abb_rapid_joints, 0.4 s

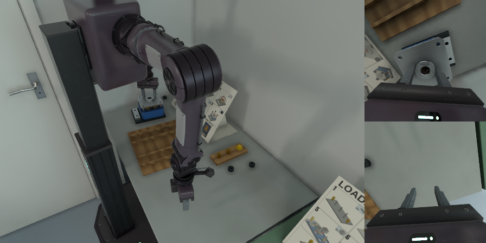R joints 40 104 -126 120 -6 -19 -72, 67 -425 835, 0 0 -100, -41 -91 0, 48. L joints -35 0 -1 124 8 -90 44, 276 229 864, -1 0 -100, -77 63 0, 51. Torso joints 853. Base. Camera -214 -849 1590, 44 66 -61, 83 -56 -2
T_ROB_R: MoveAbsJ [40.5,103.9,-125.6,120.1,-5.9,-19.4,-72.0], vmax, fine, tool0;
T_ROB_R: g_MoveTo 47.8;
T_ROB_L: MoveAbsJ [-34.5,0.2,-0.7,124.1,7.7,-89.9,43.7], vmax, fine, tool0;
T_ROB_L: g_MoveTo 51.4;
Set_torso [853.3];
Set_base [0.0,0.0,0.0];

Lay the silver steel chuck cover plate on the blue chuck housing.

T_ROB_R: MoveAbsJ [40.5,103.8,-125.6,120.0,-5.7,-19.4,-72.0], vmax, fine, tool0;
T_ROB_L: MoveAbsJ [-34.7,0.9,-1.2,124.0,8.1,-89.3,44.6], vmax, fine, tool0;
T_ROB_L: g_MoveTo 41.5;
